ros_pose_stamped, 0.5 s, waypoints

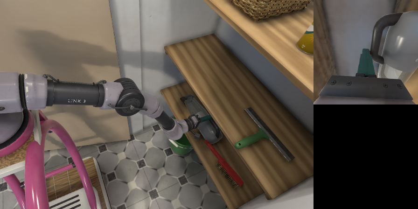R 140 -944 162, 0 -100 -9, 0 9 -100, 0. Camera -220 -396 1069, 50 -27 -82, -41 -91 5
pose: {position: {x: 0.1403, y: -0.9440, z: 0.1617}, orientation: {x: 0.001, y: -0.740, z: 0.673, w: 0.003}}
gripper: {position: 0.0000}

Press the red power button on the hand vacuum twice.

pose: {position: {x: 0.1373, y: -0.9295, z: 0.1741}, orientation: {x: 0.000, y: -0.742, z: 0.670, w: 0.002}}
gripper: {position: 0.0004}
